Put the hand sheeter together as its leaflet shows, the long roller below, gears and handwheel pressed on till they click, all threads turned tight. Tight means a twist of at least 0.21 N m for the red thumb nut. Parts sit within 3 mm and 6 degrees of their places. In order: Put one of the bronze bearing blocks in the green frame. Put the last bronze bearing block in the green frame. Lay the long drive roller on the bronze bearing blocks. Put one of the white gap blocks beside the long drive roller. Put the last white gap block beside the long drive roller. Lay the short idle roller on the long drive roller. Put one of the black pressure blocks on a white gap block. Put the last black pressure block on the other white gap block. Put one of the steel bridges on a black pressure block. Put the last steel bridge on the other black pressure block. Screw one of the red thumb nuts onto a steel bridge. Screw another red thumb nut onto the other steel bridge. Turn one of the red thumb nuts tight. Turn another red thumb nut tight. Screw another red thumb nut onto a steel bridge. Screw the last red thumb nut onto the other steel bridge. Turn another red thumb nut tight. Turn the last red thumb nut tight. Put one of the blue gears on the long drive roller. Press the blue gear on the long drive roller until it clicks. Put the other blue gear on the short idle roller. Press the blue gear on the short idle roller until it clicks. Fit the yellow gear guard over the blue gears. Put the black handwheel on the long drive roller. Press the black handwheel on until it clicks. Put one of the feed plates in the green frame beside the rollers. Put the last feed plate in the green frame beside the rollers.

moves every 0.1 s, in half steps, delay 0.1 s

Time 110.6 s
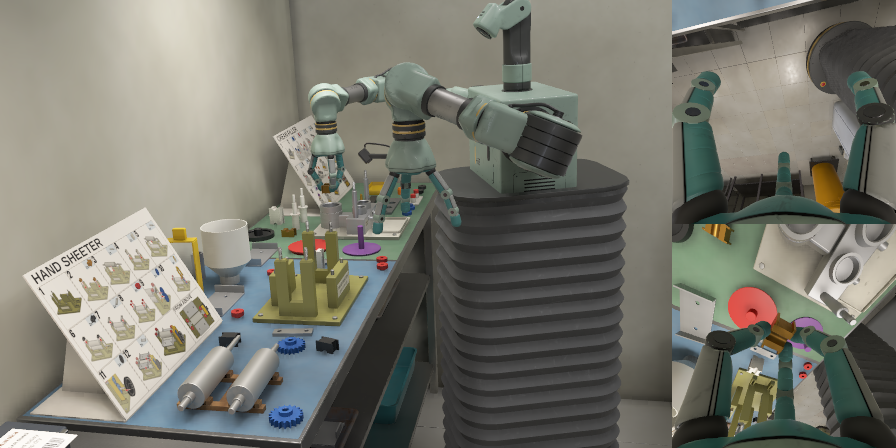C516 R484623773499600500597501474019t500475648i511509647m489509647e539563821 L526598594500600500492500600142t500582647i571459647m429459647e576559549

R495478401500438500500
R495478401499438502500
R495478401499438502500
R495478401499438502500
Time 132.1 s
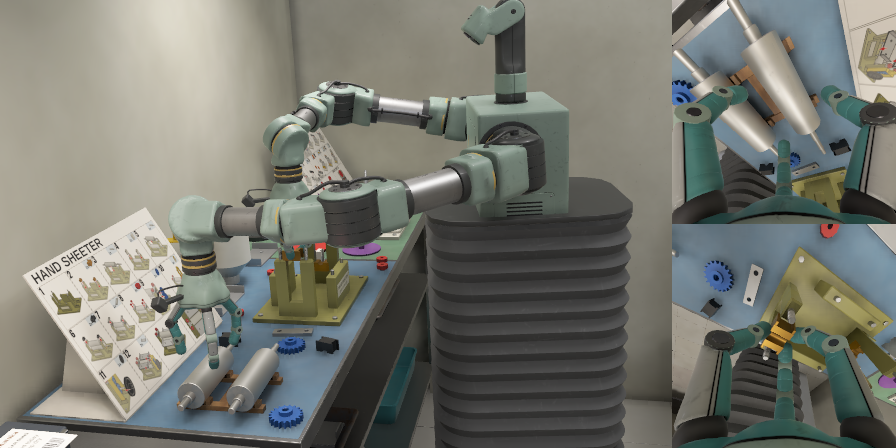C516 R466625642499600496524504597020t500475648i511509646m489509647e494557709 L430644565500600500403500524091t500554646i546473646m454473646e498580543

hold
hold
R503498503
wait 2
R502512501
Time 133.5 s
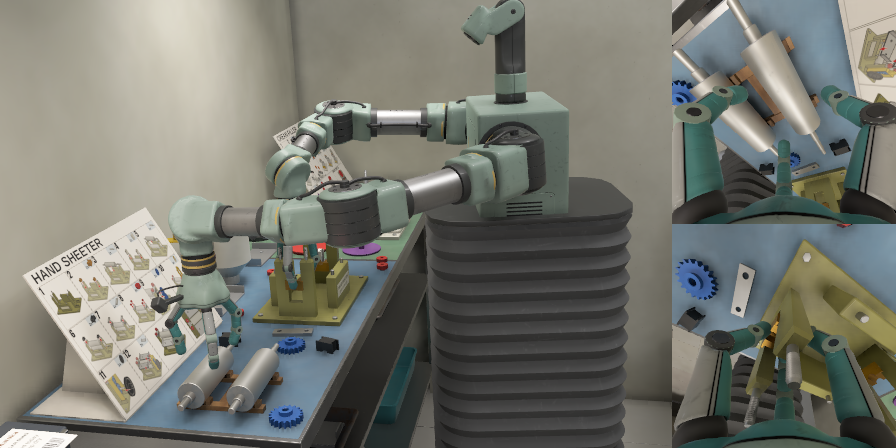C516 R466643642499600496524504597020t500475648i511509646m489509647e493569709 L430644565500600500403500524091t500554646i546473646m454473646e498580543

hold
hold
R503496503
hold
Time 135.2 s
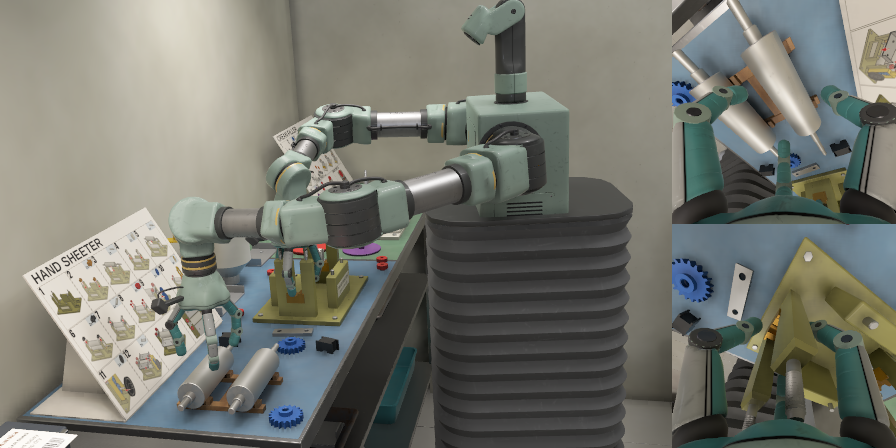C516 R466645642499600496524504597041t500464647i522513646m479513646e493571709 L430646564500600500403500524091t500554646i546473646m454473646e498580543

L502552496
L502546501
L503534503
L504516502499500502500
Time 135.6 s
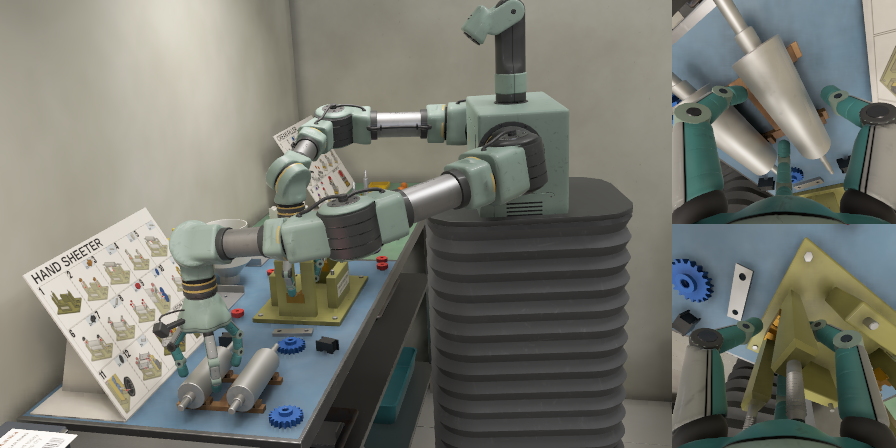C516 R465646642499600496524504597041t500464647i522512646m479513646e493571709 L430655563501600500403501523091t500554646i546473646m454473646e497585544

hold
hold
L504496502
hold
Lt500489500i491505500m509505500
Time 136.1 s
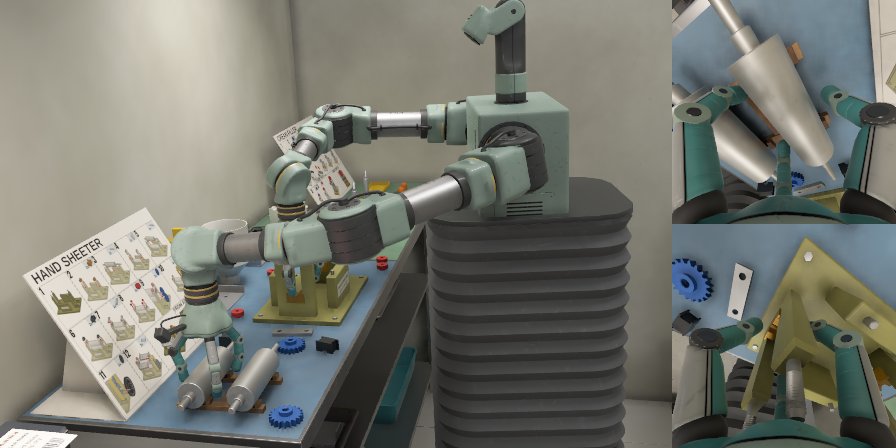C516 R466645642499600496524504597041t500464647i522512646m479513646e493571709 L430657563500600500403500523091t500554646i546473646m454473646e498587544

Lt500480501i487507501m513507501
Lt500482502i487507501m513507501
Lt500483501i488507501m512507501
Lt500483500i488507500m512508500
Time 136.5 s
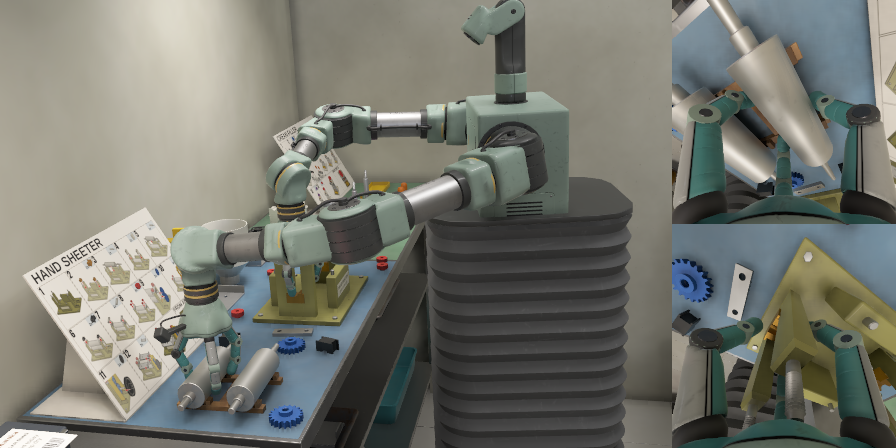C516 R465646642499600496524504597041t500464647i522512646m479513646e493571709 L430657563500600500403500523065t500540649i535479647m465479647e498587544

Lt500481500i488509500m512509500
Lt500479498i489511499m511511499
Li493511499m507511499
Li496511499m505511499
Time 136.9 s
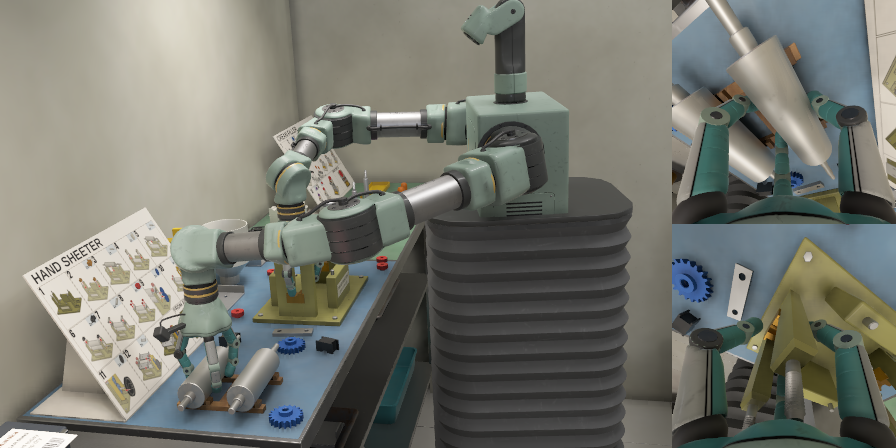C516 R466646643499600496524504597041t500464647i522512646m479513646e493571709 L430657563500600500403500523056t500537652i528480649m471480649e498587544

Li497510498m503510498
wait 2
R503470503 L506474502
R504440506 L506446502
R510404519 L504404502
R522386537 L504374506
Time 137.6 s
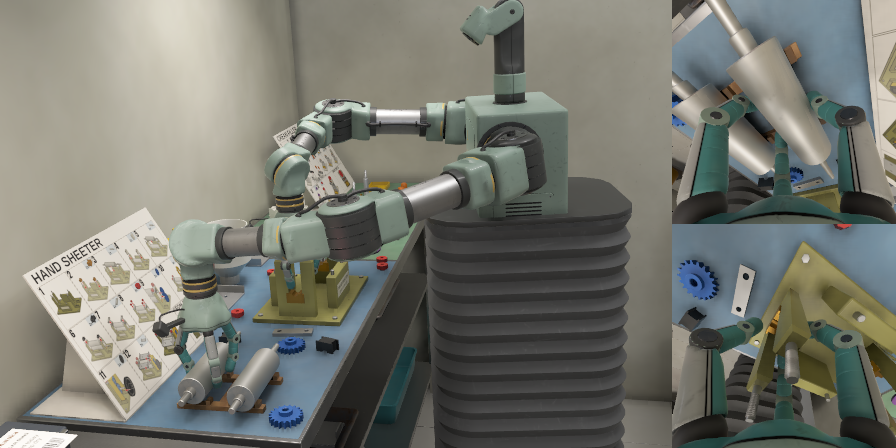C516 R465639643499600496524504597041t500464647i522512646m479513646e493568709 L430652563501600500403501523056t500537652i529479649m471479649e498585543

R534386566 L510354517
R544400589501500498500 L517356533
R552424612 L528372559500502500500
R556442622503500499500 L537398584
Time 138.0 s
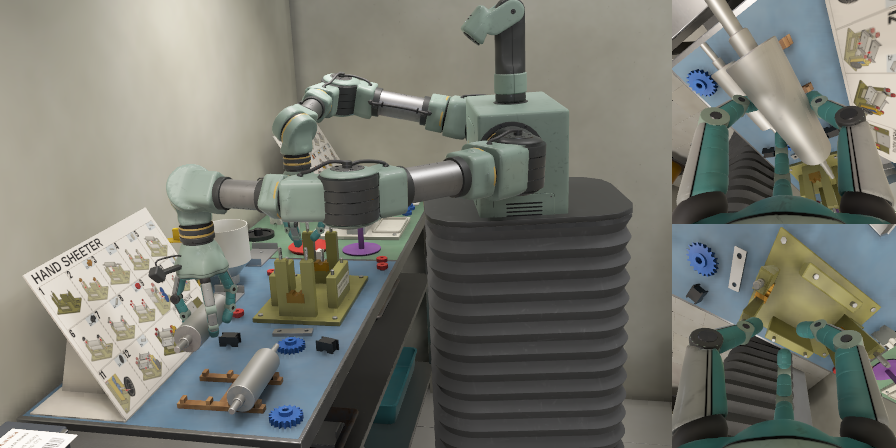C516 R471620655499600496524504597041t500464647i522512646m479513646e497554721 L431628566500600500403500523056t500537652i529479649m471479649e498572542

R559454626503500499500e553478614 L548426606
R560460628 L554450617
R560462628 L557468625
R560462628503500499500 L559478626500502500500
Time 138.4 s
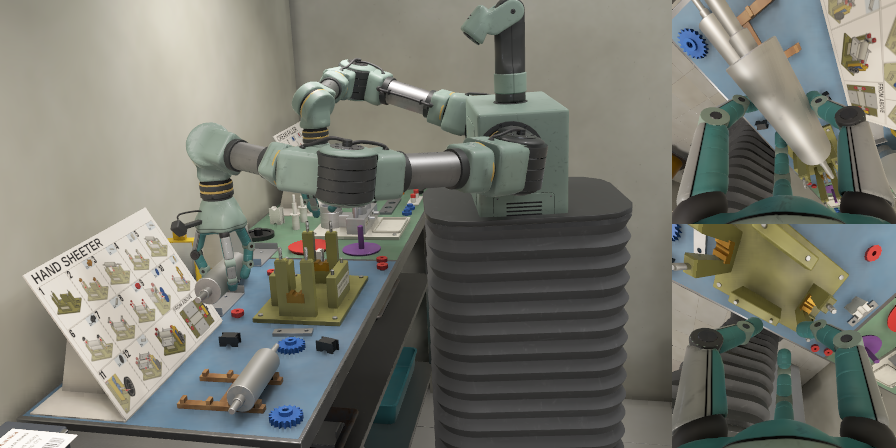C516 R482611678499600497524503597041t500464647i522512646m479513646e507548743 L440616586500600500403500524056t500537652i529479649m471479649e498564544

R563462627 L558480627
R561462626503500497500 L559482626
R560462628 L558482627
R560460628 L559482626e467508575
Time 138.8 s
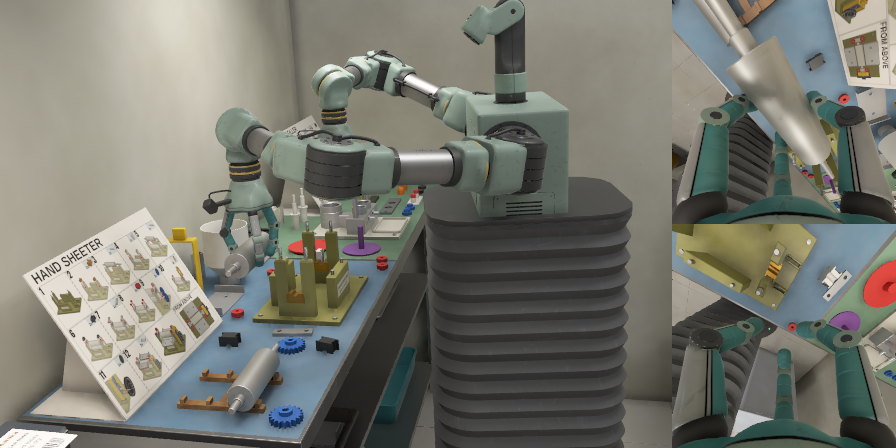C516 R492605702500600498524502597041t500464647i522512646m479513646e524545763 L450614609500600499403500525056t500537652i529479649m471479649e493563552

R561462626503500499500 L557480625e469508582
R562462624 L557480625502502501500e470506589
R559468621 L557482625e474500595
R554476612 L558484623e478498601
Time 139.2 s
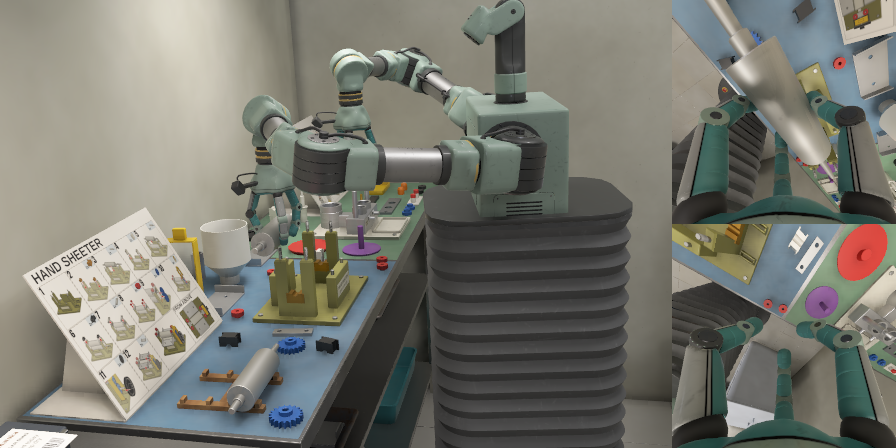C516 R503598726500600498524502597041t500464647i522512646m479513646e547547778 L460612633500600499403500525056t500537652i529479649m471479649e488564567

R541496584 L559494621e483502605
R528508554 L556506618
R514510525504500500500 L546532599
L534556574
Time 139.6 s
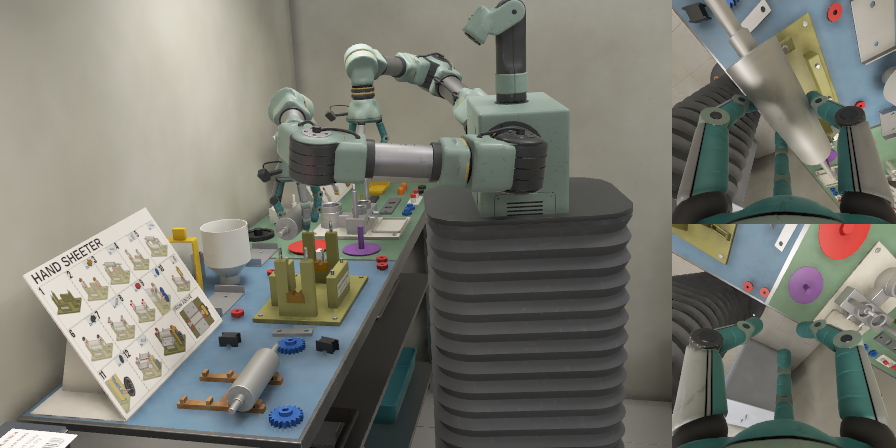C516 R511598741500600498524502597041t500464647i522512646m479513646e563552786 L471612656500600499403500526056t500537652i529479649m471479649e484564586

R501498498 L522564541
L513552516
L506528502502502501500
hold
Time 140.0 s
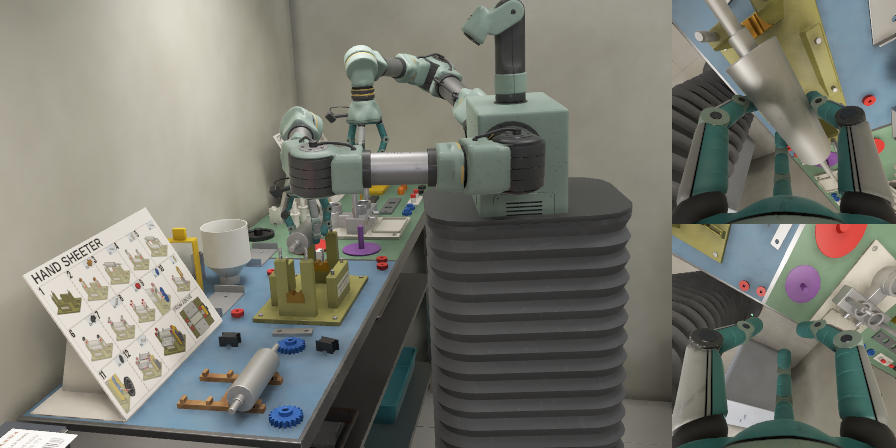C516 R510598742500600500524500597041t500464647i522512646m479513646e563553786 L474624664500600500403500526056t500537652i529479649m471479649e483573595

hold
hold
hold
hold
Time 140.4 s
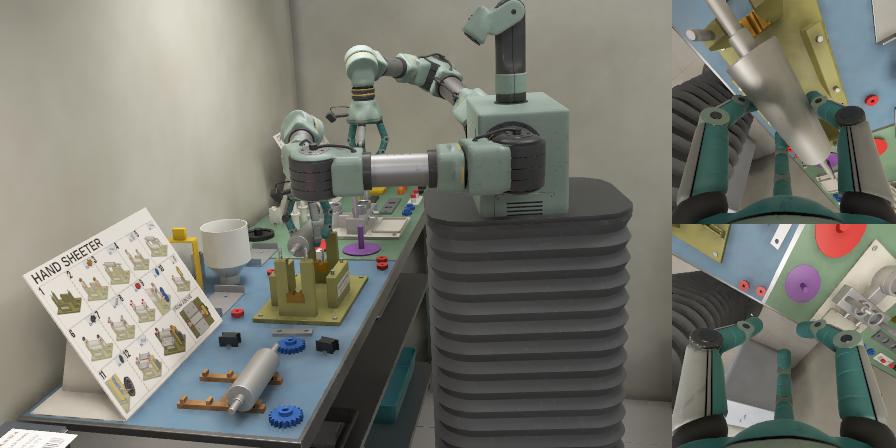C516 R511598742500600500524500597041t500464647i522512646m479513646e563553786 L474625664500600500404500526056t500537652i529479649m471479649e483574595

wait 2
L504492495
R505496493 L503492493
R503496493 L503494493
hold
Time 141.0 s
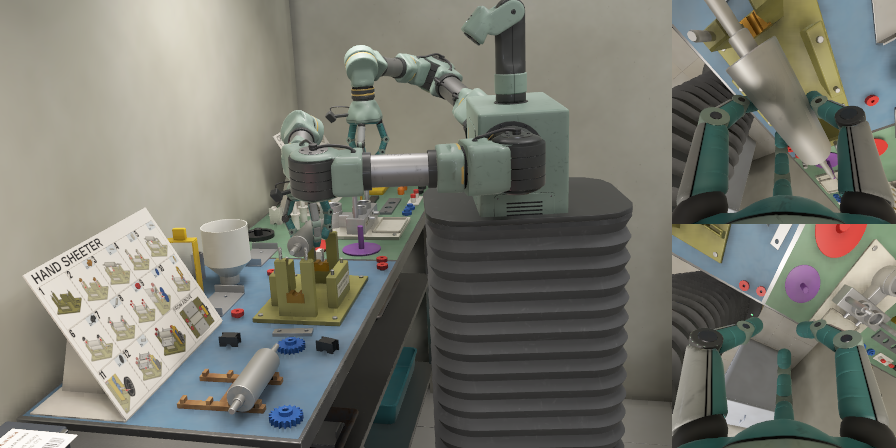C516 R511598742500600500524500597041t500464647i522512646m479513646e563553786 L474625664500600500404500526056t500537652i529479649m471479649e483574594

hold
R503496497 L502492496
hold
hold
L500506500499500502500
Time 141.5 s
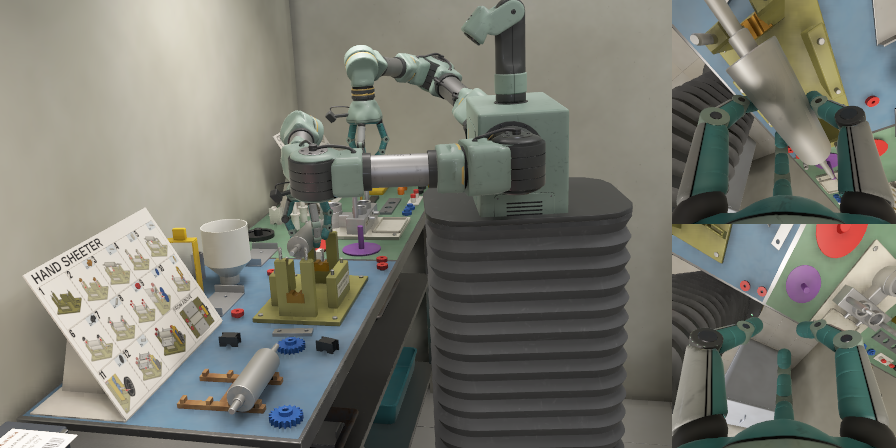C516 R510598741500600500524500597041t500464647i522512646m479513646e563553786 L474625663500600500404500526056t500537652i529479649m471479649e483574594

L497524501
L499546502
L501558498
L503562497
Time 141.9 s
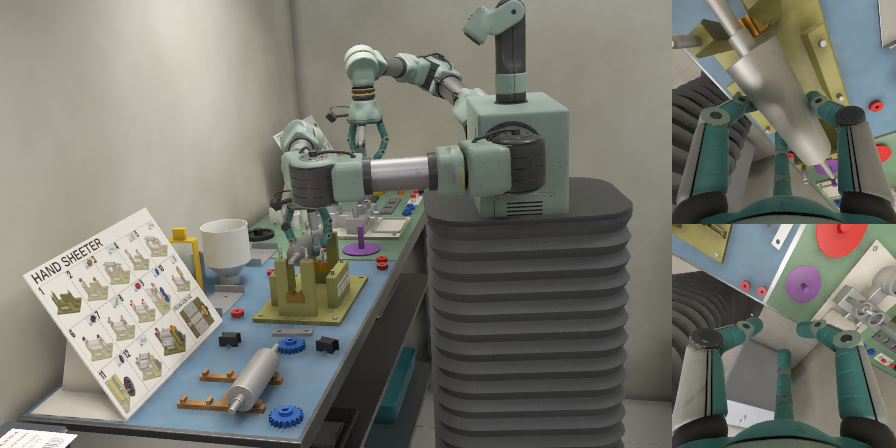C516 R511598741500600500524500597041t500464647i522512646m479513646e563553786 L473632664500600499404500526056t500537652i529479649m471479649e483577595

L503556497499500502500
L503542499
L503528499
L503512499
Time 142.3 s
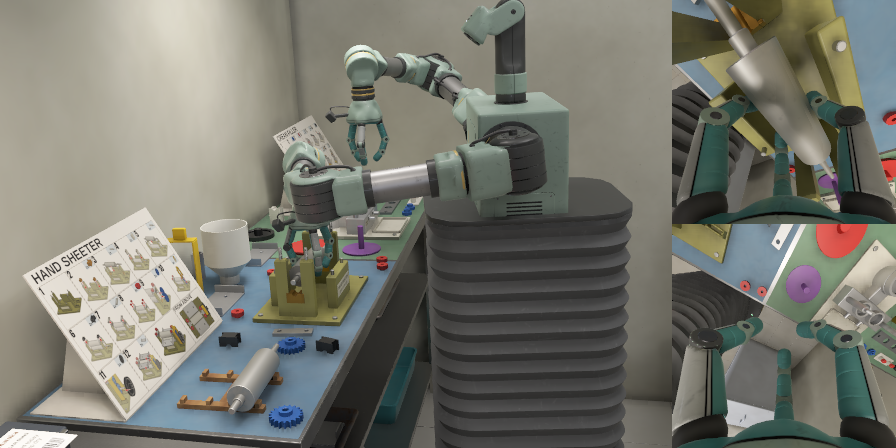C516 R510598741500600500524500597041t500464647i522512646m479513646e563553786 L473643664500600499404500526056t500537652i529479649m471479649e484585595

hold
L503494497
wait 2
L503494497502500501500
L503498497504498500500
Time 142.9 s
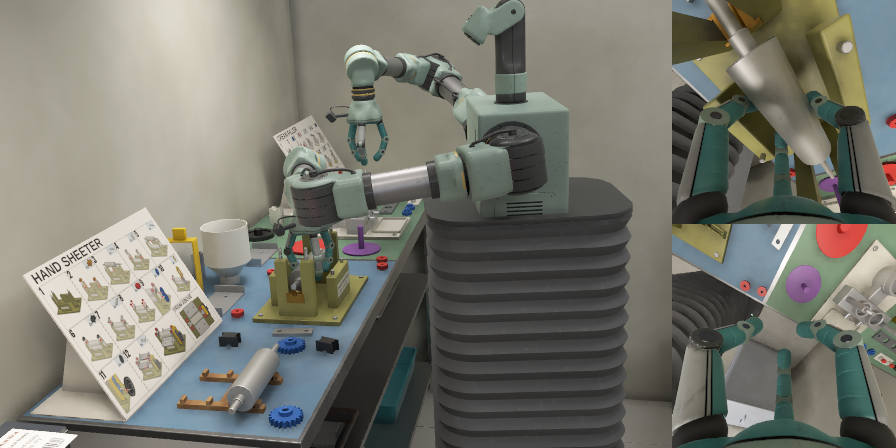C516 R511598741500600500524500597041t500464647i522512646m479513646e563553786 L473645664499600499404500526056t500537652i529479649m471479649e484587595

L503502497
L503502497
L503502499
L503504499
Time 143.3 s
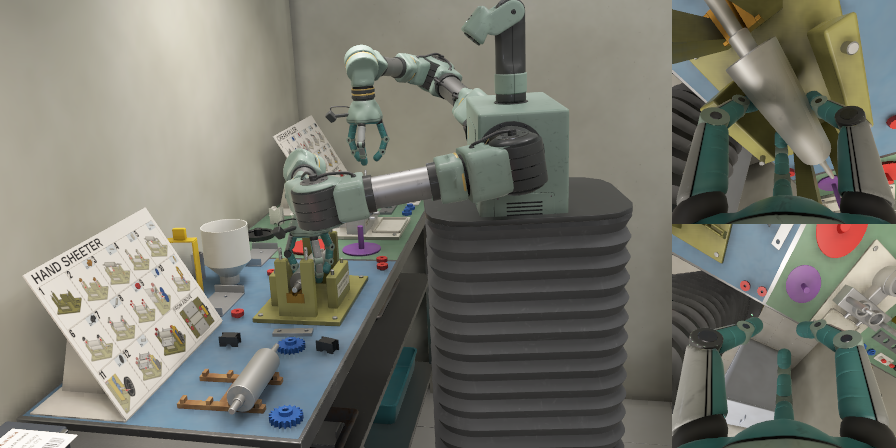C516 R511598741500600500524500597041t500464647i522512646m479513646e563553786 L474646664500600501403500526056t500537652i529479649m471479649e484588594

L503504499
L503504497
L503502497
hold
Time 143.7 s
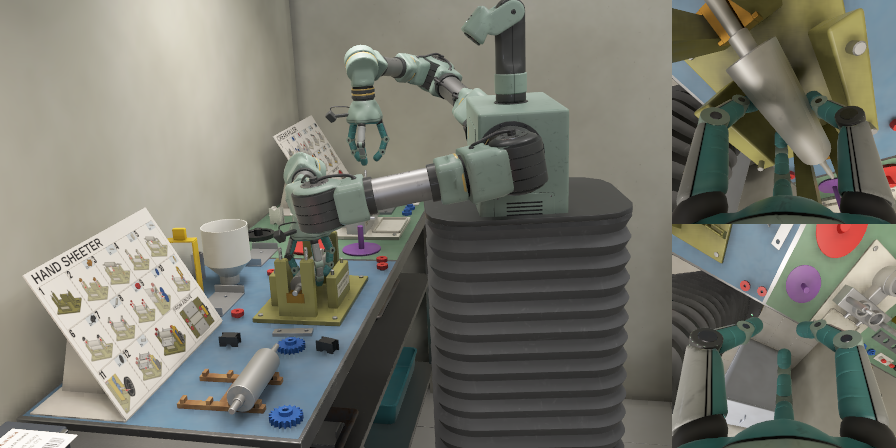C516 R511598741500600500524500597041t500464647i522512646m479513646e563553786 L474648664500600501403500526056t500537652i529479649m471479649e484590594

hold
Lt500520498i514492500m486492500
Li516491500m484491500
Lt500520497i517490500m483490500
L501502498t500515495i509496498m491496498
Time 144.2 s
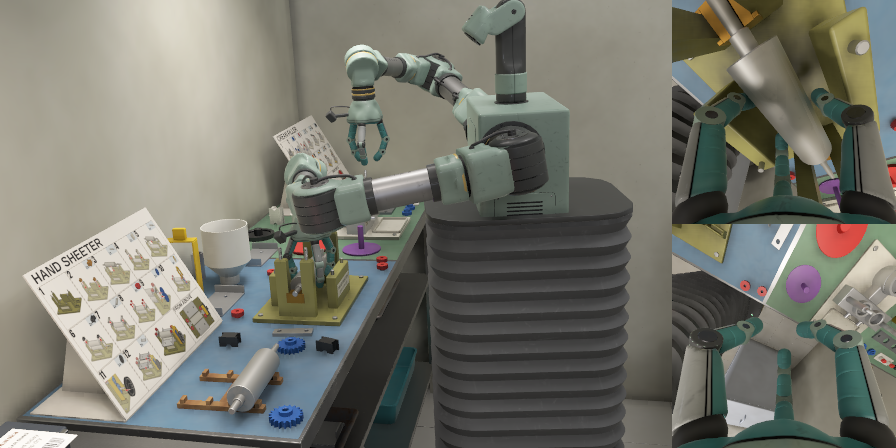C516 R511598741500600500524500597041t500464647i522512646m479513646e563553786 L474648664500600501403499526078t500549651i537474650m462474650e484590594

Lt500507495i500502498m500502498
Lt500507495i496504499m504504499
Li495504500
Lt500507499i497502500m503502500
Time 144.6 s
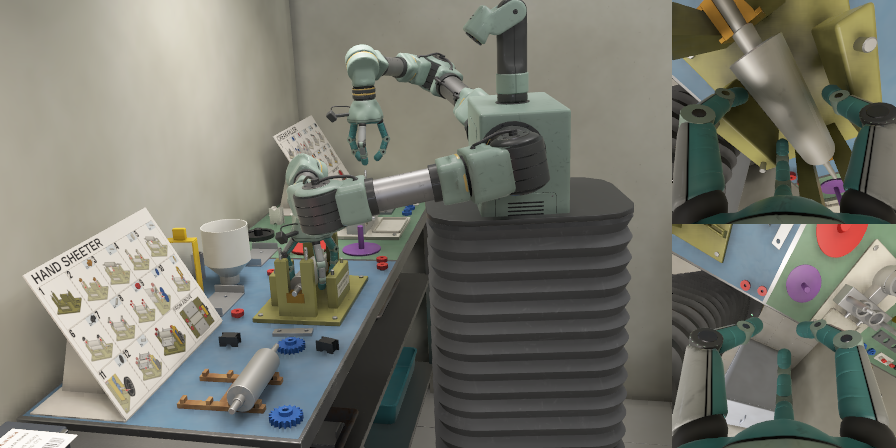C516 R511598741500600500524500597041t500464647i522512646m479513646e563553786 L475649664500600501403500526089t500555646i543473648m456472648e485590594

Lt500508503
Lt500503504
Lt500499505
Lt500501504
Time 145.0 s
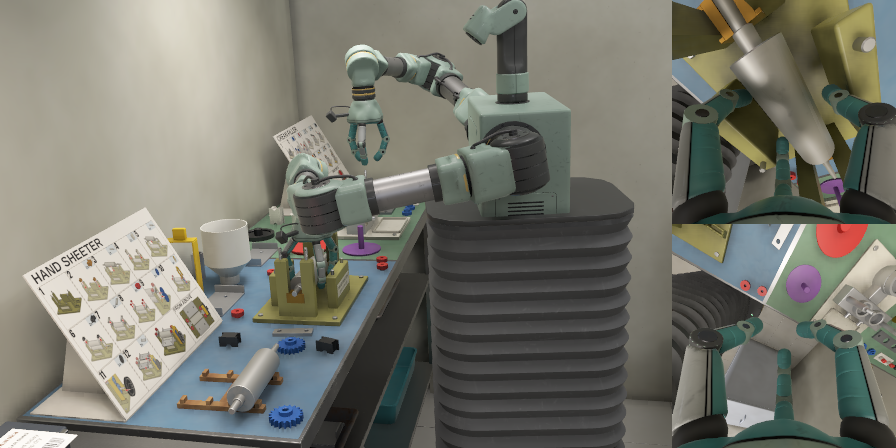C516 R511598741500600500524500597041t500464647i522512646m479513646e563553786 L474649664499600501403499525085t500555648i540474648m459474648e485590594

Lt500503502
R500500496 L502496496t500505499
R485514490500502500500 L502472496t500506494
R464536481 L500444494t500509494e496472498
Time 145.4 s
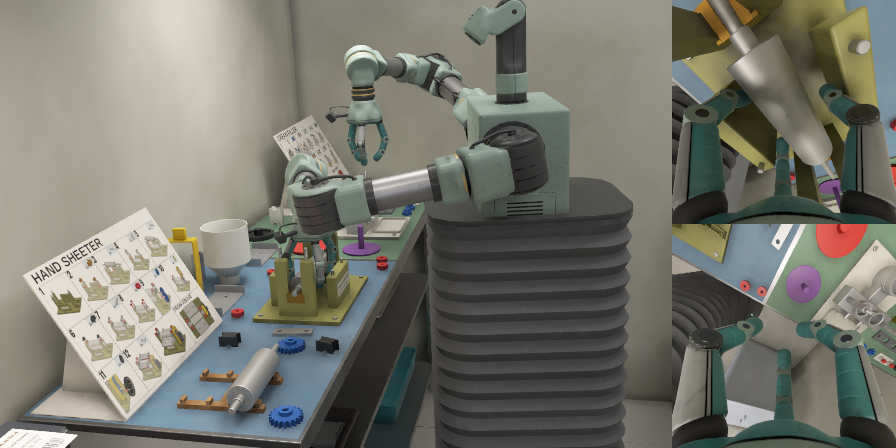C516 R510598741500600500524500597041t500464647i522512646m479513646e563553786 L474649664499600501403499525084t500554651i540474648m459474648e484590594

R440560471500504500500 L501410481t500508493
R423578462500506500500 L506392464t500505494
R412590456500508500500 L515386437t500497499
R409596454499508502500 L520398413t500491503i501501499m499501499
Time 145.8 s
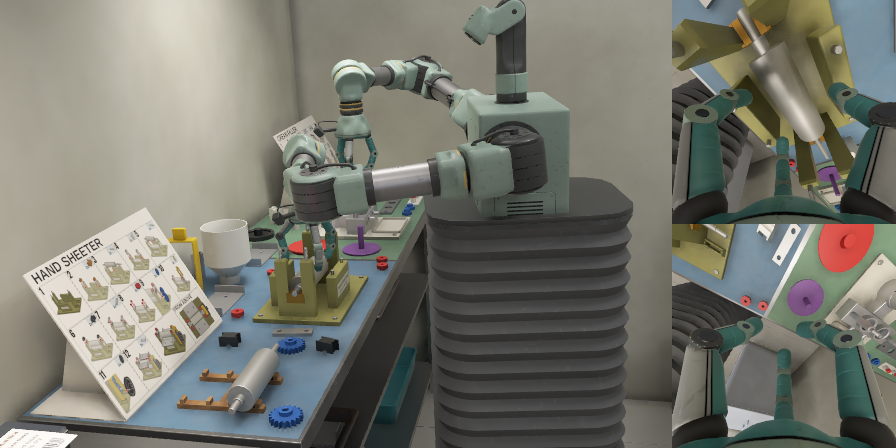C516 R500608737501600500527500596041t500464647i522512646m479513646e553553783 L474635661499600501403499525089t500562643i540474648m459474648e484581591

R410598455501508503500 L527418390t500490504
R413600458501508503500 L530436378t500492502i502501499m499501499
R423602462499506502500e416544453 L531448370499500497500t500495501
R437602470499506502500 L530454368
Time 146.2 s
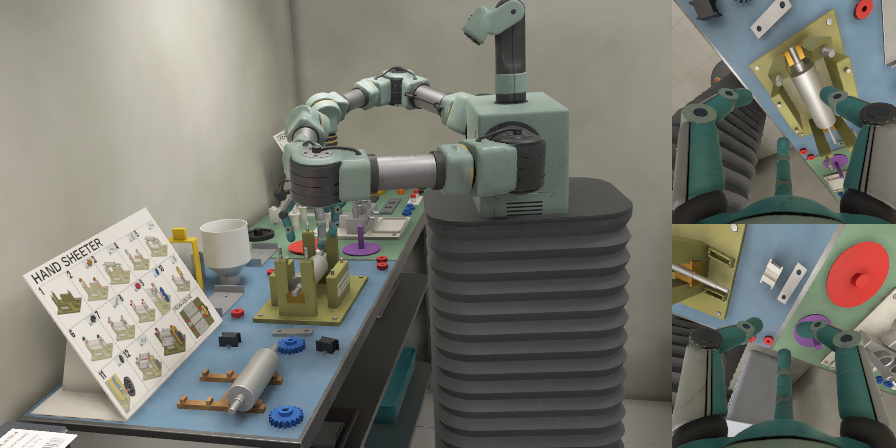C516 R483627729501600500532499595041t500464647i522512646m479513646e535559776 L478619643499600501403499525083t500552646i541476647m458475647e485571573

R458588481 L530456368e547482379
R480566490 L532458368
R495536496 L534456369
R501512498 L534456369
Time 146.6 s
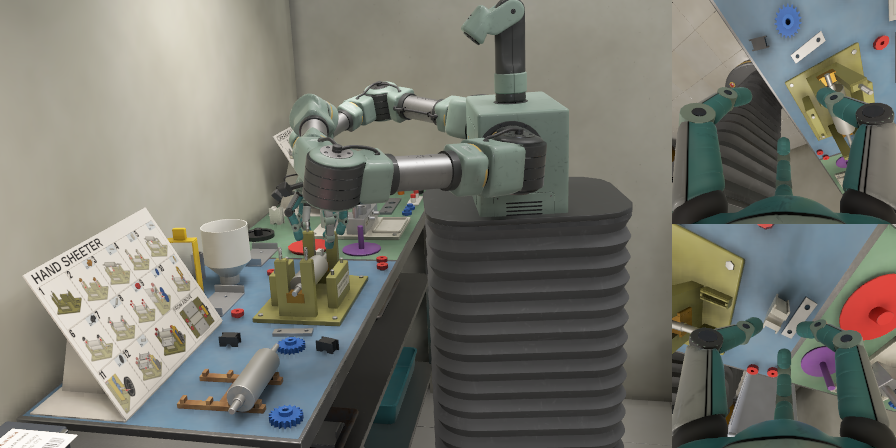C516 R474644725501600500534500594041t500464647i522512646m479513646e525567770 L483611618500600501403499525082t500549647i542476647m458475647e494566550

L532456368
L530458368
L530458368
L531460370
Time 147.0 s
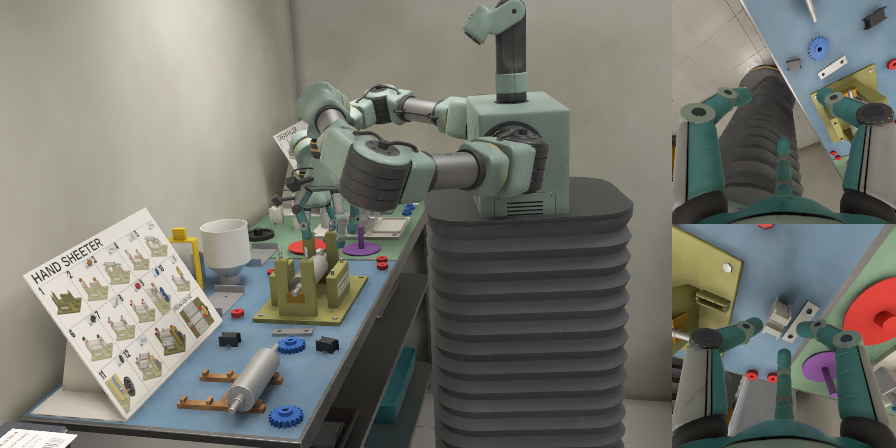C516 R474646725501600500534500594041t500464647i522512646m479513646e525568770 L489603594500600501403499525082t500549647i542476647m458475647e510562529

L532464375
L528474384496500498500
L521492411
L514508443
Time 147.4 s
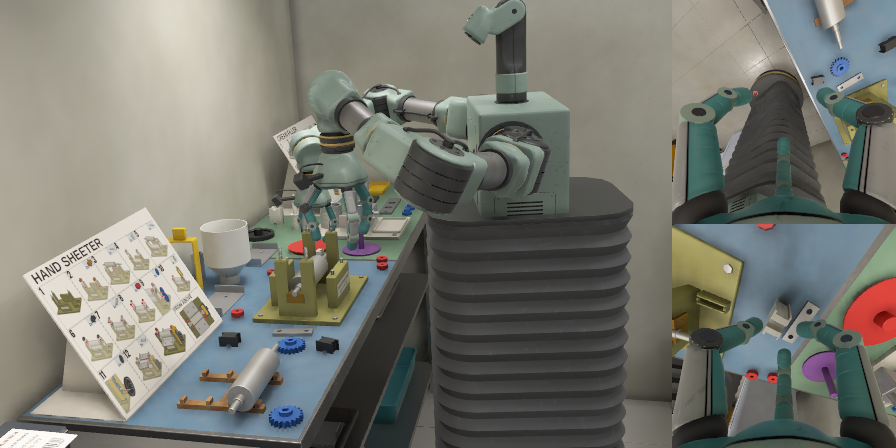C516 R474646725500600500534500594041t500464647i522512646m479513646e525568770 L494597570500600501403500525082t500549647i542476647m458475647e530560513

L509510473
hold
hold
L502498501500500500500
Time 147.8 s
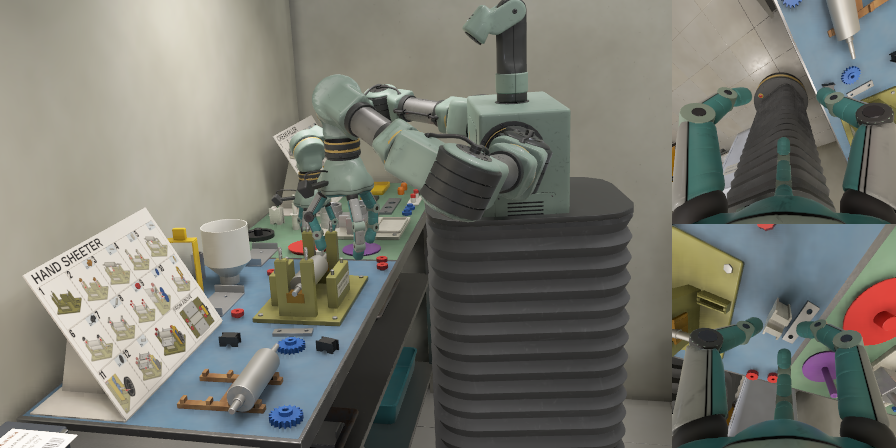C516 R474646724501600500534500594041t500464647i522512646m479513646e525568770 L496598562501600500403501526082t500549647i542476647m458475647e536562510

hold
hold
hold
hold
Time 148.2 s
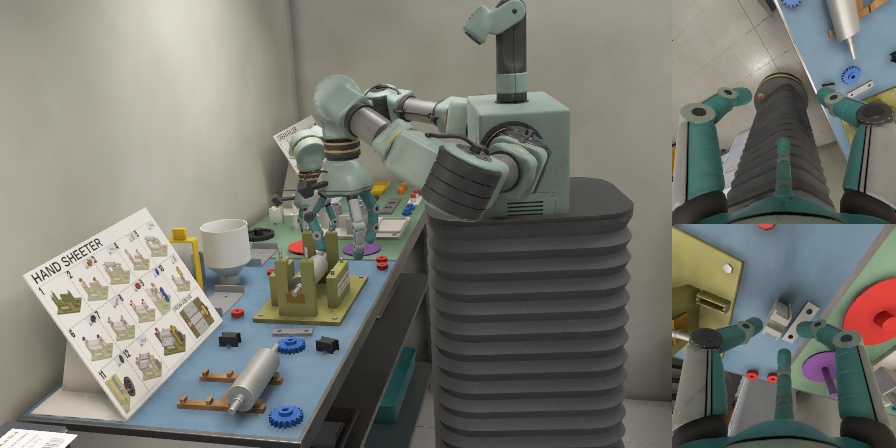C516 R474646724500600500534500594041t500464647i522512646m479513646e525568770 L495598562501600500403501526082t500549647i542476647m458475647e536562510

R501498503 L503498503
R500500504 L502498505
hold
hold
hold
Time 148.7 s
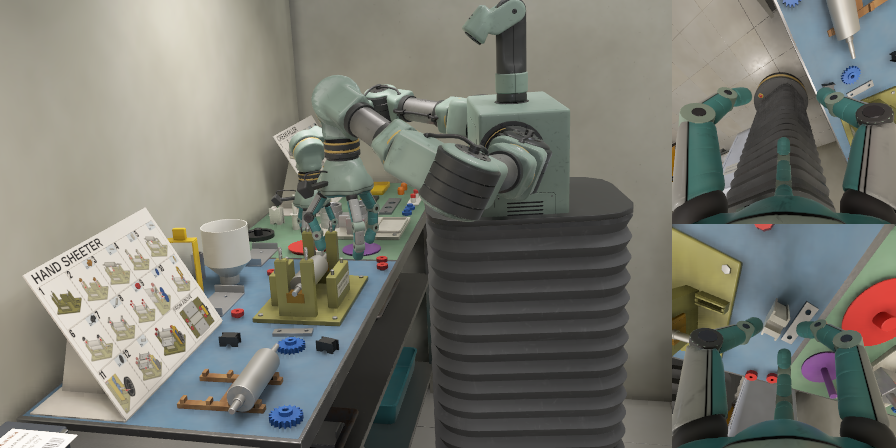C516 R473646725501600500534500594041t500464647i522512646m479513646e525568770 L495599563501600500403501526082t500549647i542476647m458475647e536562510

R503510497
R504522495499500502500
R503534497
R503536499
R502530501
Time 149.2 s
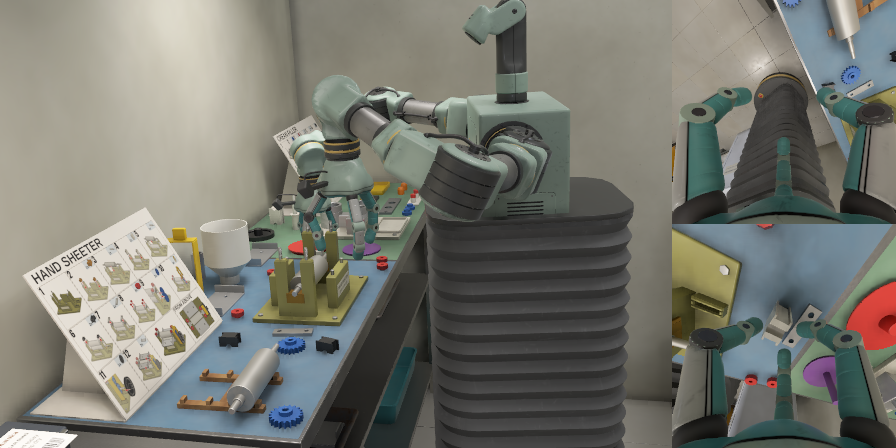C516 R474650724500600500534500594041t500464647i522512646m479513646e525571770 L495599563501600500403501526082t500549647i542476647m458475647e536562510

R502522501
R502512501
hold
hold
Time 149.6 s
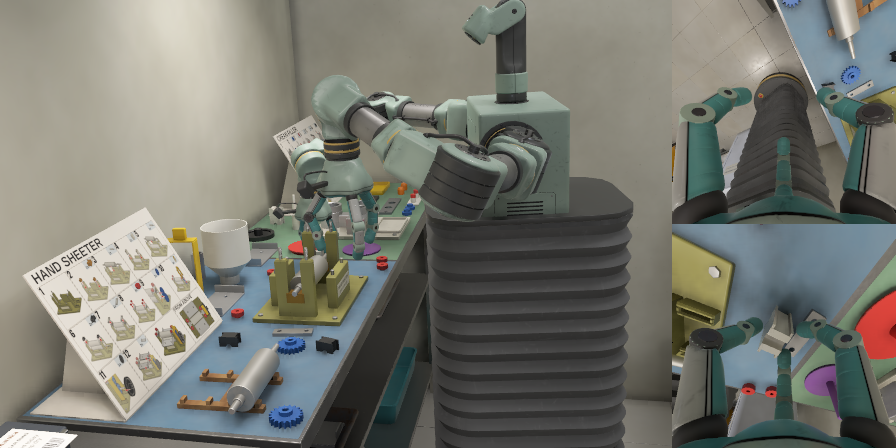C516 R474655724500600500534500594041t500464647i522512646m479513646e524573769 L495599563501600500403501526082t500549647i542476647m458475647e536562510

hold
Rt500510500i492495500m508495500
Rt500513500i491495501m509494500
Ri491495500
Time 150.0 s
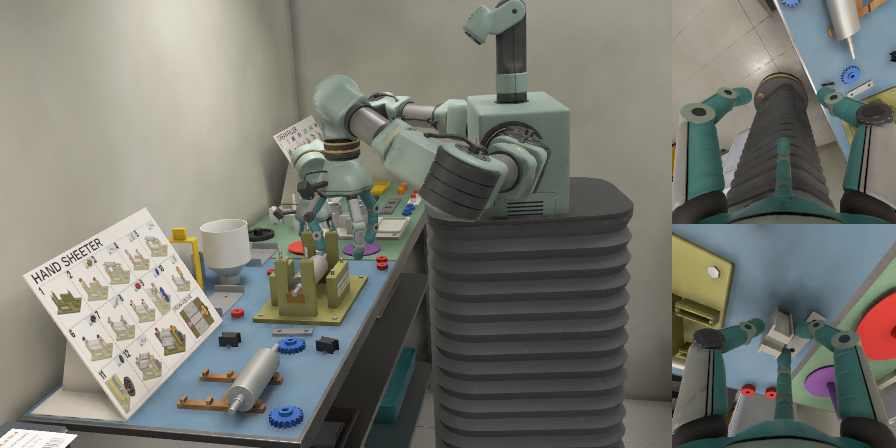C516 R474655724500600500534500594032t500470647i519510647m482511647e524574769 L495599563501600500403501526082t500549647i542476647m458475647e536562510

Rt500507500i494497500m506496500
Rt500510498i492495498m508494498
Rt500513496i490493497m510492497
Rt500516494i489490495m510490495
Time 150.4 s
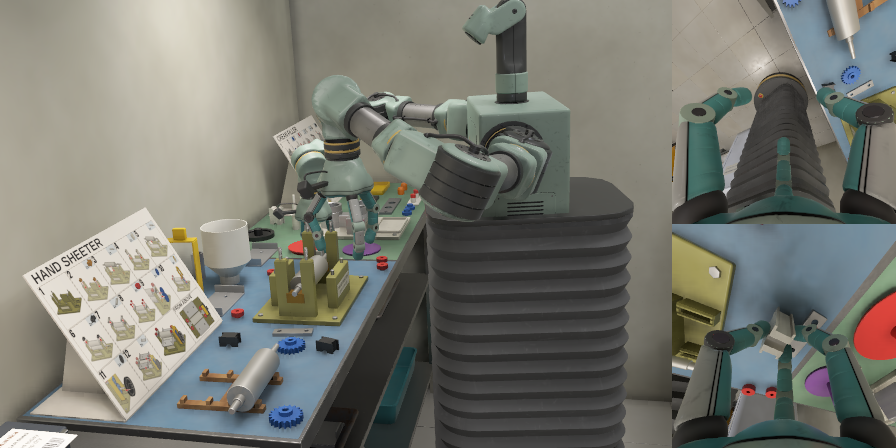C516 R474655724500600500534500594022t500474648i513509648m487509648e524574769 L495599563501600500403501526082t500549647i542476647m458475647e536562510

Rt500518492i490488494m510488493
Rt500520490i492487492m508488492
Rt500522488i495487493m505487493
hold
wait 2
